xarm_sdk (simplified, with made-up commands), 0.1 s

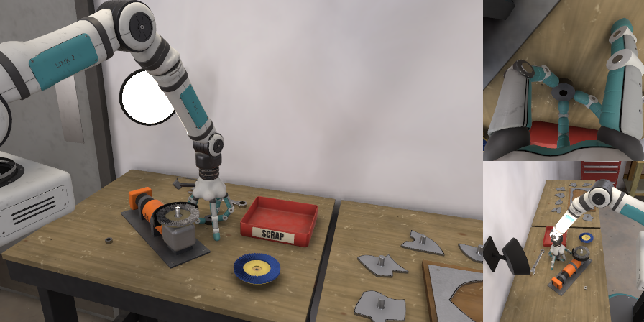R 636 -62 866, 0 0 -100, 89 -45 0, 35, tips 0 -25 133, 100 -33 140, 15 21 133, -15 21 133, -101 -33 139. Base. Camera -221 -683 1480, 80 47 -37, 51 -86 0
arm.set_servo_cartesian([635.9, -62.4, 865.9, -179.7, -0.1, 63.4])
arm.set_gripper_position(188)
arm.move_thumb(0.0, -25.4, 132.9)
arm.move_index(99.5, -32.9, 139.7)
arm.move_middle(15.3, 20.6, 132.8)
arm.move_ring(-14.9, 20.6, 132.6)
arm.move_little(-100.6, -32.9, 139.5)
base.move(0.0, 0.0, 0.0)

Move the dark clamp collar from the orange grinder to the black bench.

arm.set_servo_cartesian([635.9, -62.5, 865.7, -179.8, -0.1, 63.4])
arm.set_gripper_position(210)
arm.move_thumb(0.0, -28.4, 132.9)
arm.move_index(98.4, -31.7, 139.9)
arm.move_middle(17.3, 23.1, 132.8)
arm.move_ring(-16.9, 23.1, 132.6)
arm.move_little(-102.3, -33.1, 138.7)
